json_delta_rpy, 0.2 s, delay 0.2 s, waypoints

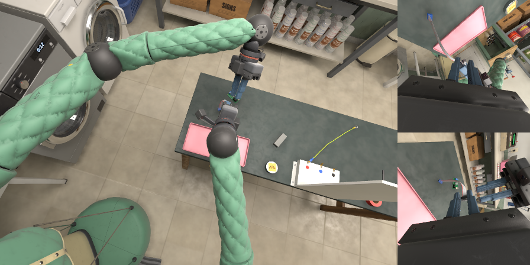R 866 214 194, 57 58 -58, 43 40 81, 16. L 917 238 213, -44 -47 -76, 8 -87 49, 18. Camera 594 30 821, 21 22 -95, 87 -48 8

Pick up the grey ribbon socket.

{"right": {"position": {"x": 31.6, "y": 5.4, "z": 5.0}, "rotation": {"roll": 9.8, "pitch": 6.1, "yaw": -11.5}, "grip": 0.00}, "left": {"position": {"x": 16.5, "y": 19.4, "z": -15.0}, "rotation": {"roll": 2.5, "pitch": 5.6, "yaw": 16.7}, "grip": 0.38}}
